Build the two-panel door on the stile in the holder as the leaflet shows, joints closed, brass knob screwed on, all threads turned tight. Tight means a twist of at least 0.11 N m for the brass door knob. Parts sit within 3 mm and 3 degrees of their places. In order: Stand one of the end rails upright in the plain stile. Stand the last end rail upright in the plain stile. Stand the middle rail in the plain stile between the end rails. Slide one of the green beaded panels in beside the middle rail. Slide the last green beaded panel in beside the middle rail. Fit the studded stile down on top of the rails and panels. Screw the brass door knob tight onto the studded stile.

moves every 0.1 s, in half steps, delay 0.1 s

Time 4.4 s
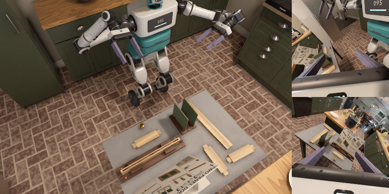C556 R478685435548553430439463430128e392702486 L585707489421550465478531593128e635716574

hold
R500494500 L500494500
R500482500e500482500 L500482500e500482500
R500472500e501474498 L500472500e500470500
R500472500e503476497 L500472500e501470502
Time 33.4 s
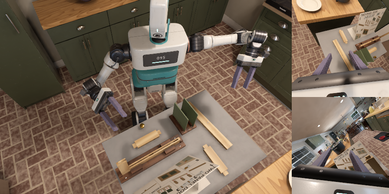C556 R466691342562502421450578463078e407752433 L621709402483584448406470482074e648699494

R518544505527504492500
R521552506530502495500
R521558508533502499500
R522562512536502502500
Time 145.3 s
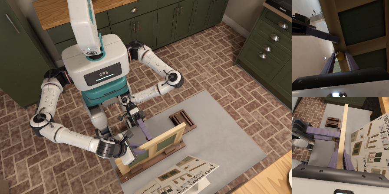C556 R488732326548584526548500412019e386679336 L500729336548500412510599506042e533695407

L498500499460500575500
L502502499450500590500
L502500499446500593500
L500500500446500593500
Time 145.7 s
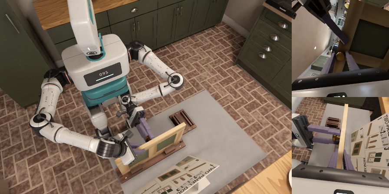C556 R488732326548584526548500412019e386679336 L499729336548501412457587477042e536705411

L500500500448500591500
L500500500448500591500e502554527
L500500500448500593500
L499500498448500593500
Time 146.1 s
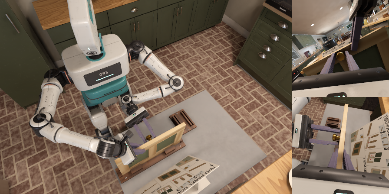C556 R488732326548584526548500412019e386679336 L499729336548501412415525454042e538719418

L500502500448500591500
L500500500446500591500
L500500500446500593500e485550527
L500500500448500593500
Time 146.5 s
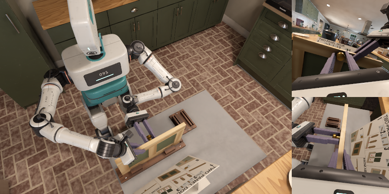C556 R488732326548584526548500412019e386679336 L499729336548500412425448459042e536732425

L498500499448500593500
L499500498448500593500e476548526
L500502500448500593500
L500500500448498593500
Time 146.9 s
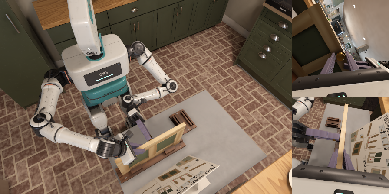C556 R488732326548584526548500412019e386679336 L499729336548500412481402489042e532742431

L500500500448498593500e468542526
L500500500448500591500
L500502500448500591500
L500500500448500593500e462538526
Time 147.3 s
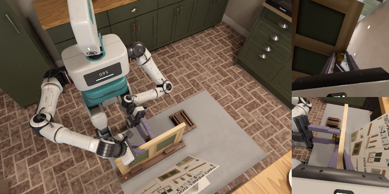C556 R488732326548584526548500412019e386679336 L499729336548500412548416526042e525752437

L500500500450500586500
L500500500468500553500
L500502500489500520500
hold
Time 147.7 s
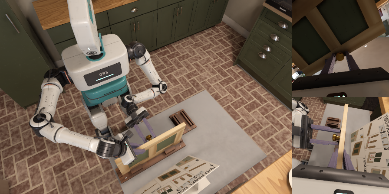C556 R488732326548584526548500412019e386679336 L499729336548500412580460544042e517759442

L499500498502500499460
L500500500501500498460
L500500500500500500460
L500500500500500500500
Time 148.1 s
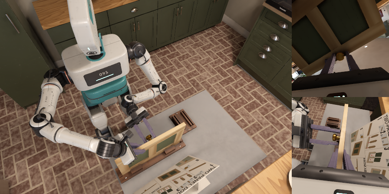C556 R488732326548584526548500412019e386679336 L499729336548500412580460544042e517759442

hold
L502500499500500500469
L502500499504500493500
L500500500522500460500e523482487
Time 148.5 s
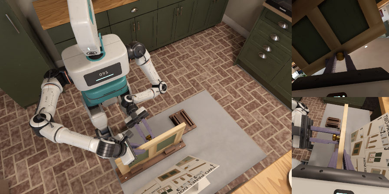C556 R488732326548584526548500412019e386679336 L499729336548500412580460544030e517759442

L500500500540500425500
L502500499550500410500e542460473
L500500500552500407500
L500500500552500407500e538456472
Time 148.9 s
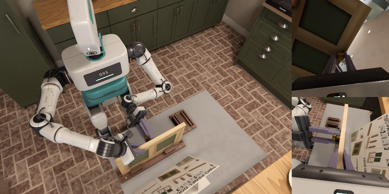C556 R488732326548584526548500412019e386679336 L499729336548500412545414524030e523754438

L500500500552500407500
L500500500552500407500
L500500500552500407500e529454472
L500500500552502407500
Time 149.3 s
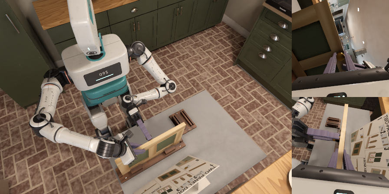C556 R488732326548584526548500412019e386679336 L499729336549500413477404487030e530744432

L502500499552502407500
L500502500552500407500e521448471
L500502500552500407500
L500502500552500407500
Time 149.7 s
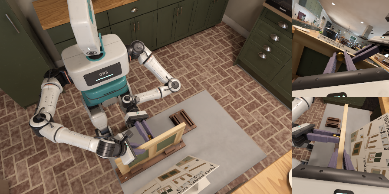C556 R488732326548584526548500412019e386679336 L499729336548500413423452457030e535733426

L500502500552500407500
L502502499552502407500e510438472
L502502499552502407500
L500502500554500407500
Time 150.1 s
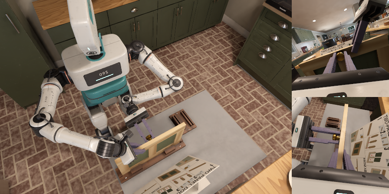C556 R488732326548584526548500412019e386679336 L499729336548500412416530454030e537721419

L500502500554500407500
L500502500552500409500
L500502500552500409500
L502502499552500407500e483430470
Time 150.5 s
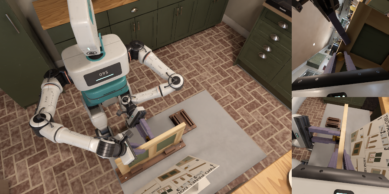C556 R488732326548584526548500412019e386679336 L499729336548500412461589478030e537708413

L502502499550500414500
L502500501532500447500
hold
hold
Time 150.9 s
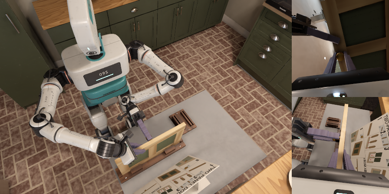C556 R488732326548584526548500412019e386679336 L499729336548500412510599506030e533695407

hold
L500500500501498502512
hold
L502500499499500502500
hold
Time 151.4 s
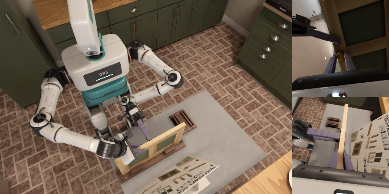C556 R488732326548584527548500412019e386679336 L499729336548500412511599506030e533695407

hold
L498500499
L498500499488500522500
L498500501467500558500
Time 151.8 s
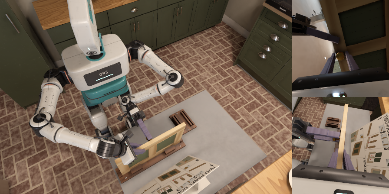C556 R488732326548584526548500412019e386679336 L499729336548500412510599506042e533695407

L500502500454500585500
L500500500448500593500
L500500500446500593500
L500500500446500591500
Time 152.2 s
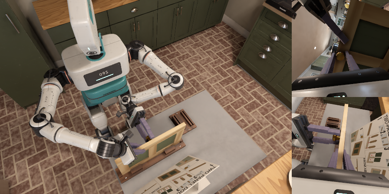C556 R488732326548584526548500412019e386679336 L499729336548501412457587477042e536707412

L500500500448500591500
L499500498448500591500e500556527
L499500498448500593500
L502500499448500593500
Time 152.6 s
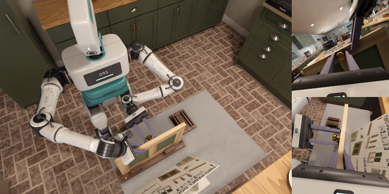C556 R488732326548584526548500412019e386679336 L499729336548500412415525453042e537721419

L500502500448500593500
L498502501448500591500e487552527
L500500500448500591500
L499500498446500593500
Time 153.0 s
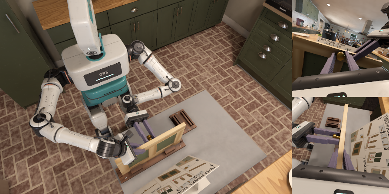C556 R488732326548584526548500412019e386679336 L499729336548501412425448459042e535733426

L500500500446500593500e477548528
L500500500448500593500
L500500500448500593500
L500500500448500593500e470542526
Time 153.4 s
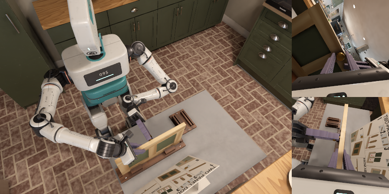C556 R488732326548584526548500412019e386679336 L499729336548500412481402489042e531744432

L499500498448500593500
L499500498448500593500
L500502500448498593500e462538526
L498500501448498593500
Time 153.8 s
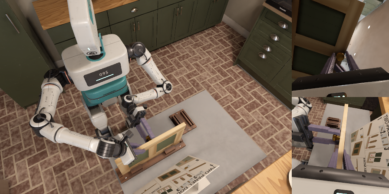C556 R488732326548584526548500412019e386679336 L499729336548501412549417526042e523754438

L500500500460500570500
L500502500481500533500
L500500500494500508500
hold
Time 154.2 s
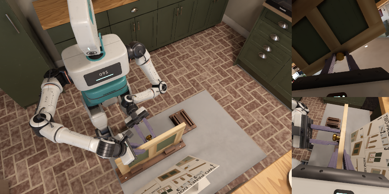C556 R488732326548584526548500412019e386679336 L499729336548500412580460544042e517759442

L500500500500500500460
L500500500500500500460
L500500500500500500460
hold
L500502500502500499466
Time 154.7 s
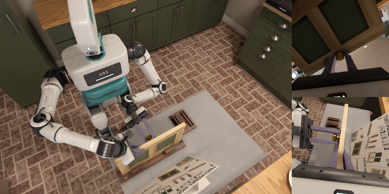C556 R488732326548584526548500412019e386679336 L499729336548500412581461544031e516759442

L502500499
L502500499512500478500
L500500500533500442500e532476482
L500500500546500417500
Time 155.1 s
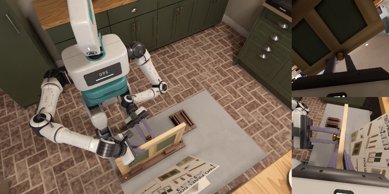C556 R488732326548584526548500412019e386679336 L499729336548500412575448541030e517759442

L502500499552500407500e544458472
L502500499552500407500
L502500499552502407500
L500500500552500407500e533454471
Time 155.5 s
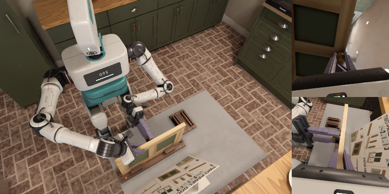C556 R488732326548584526548500412019e386679336 L499729336548500412521403511030e526750436

L500500500552500407500
L502500499552500407500
L502500499552500407500e525452472
L500500500552500407500
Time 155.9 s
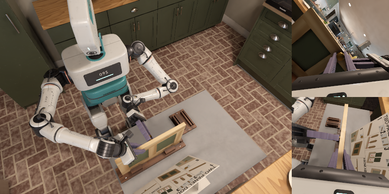C556 R488732326548584526548500412019e386679336 L499729336548500412453416474030e532741430

L500500500552500407500
L500500500554500407500e516444470
L500500500554500407500
L500502500552500407500
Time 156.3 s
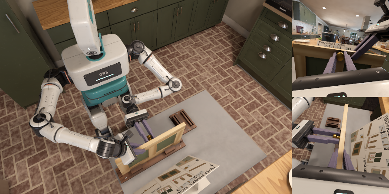C556 R488732326548584527548500412019e386679336 L499729336548500412414481452030e536729423

L500502500552502407500
L500502500552502407500e504436470
L502502499552500407500
L502502499552500407500
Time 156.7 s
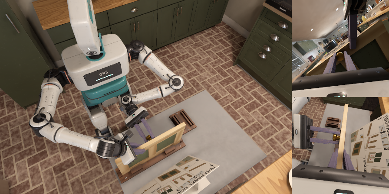C556 R488732326548584526548500412019e386679336 L499729336548500412428557460030e537717417

L500502500552500409500
L500502500554500409500
L502502499554500407500
L502500499541500427500
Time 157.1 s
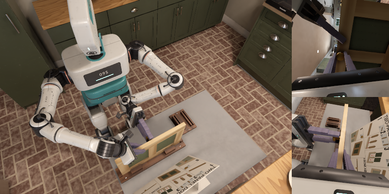C556 R488732326548584526548500412019e386679336 L499729336548500412486599492030e535703410

L502500499519500467500
L502500499504500493500
hold
hold
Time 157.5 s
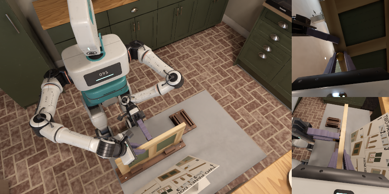C556 R488732326548584526548500412019e386679336 L499729336548500412511599506030e533696408

L500500500499500502512
hold
hold
hold
hold
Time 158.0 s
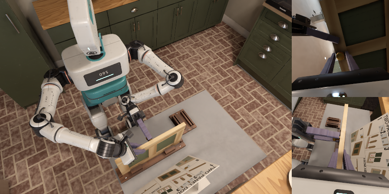C556 R488732326548584526548500412019e386679336 L499729336548500412511599506042e533696408

hold
L500502500488500522500
L500502500468500560500
L499500498454500585500
L499498498448500591500
